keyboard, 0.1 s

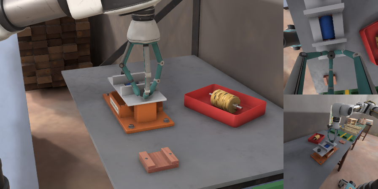R 0 404 988, 0 100 0, 94 0 -35, 23, tips 0 -17 199, 17 10 199, -14 9 199. Camera 1297, -1 38 92, 100 2 0

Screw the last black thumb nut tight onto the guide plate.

> e12 x15
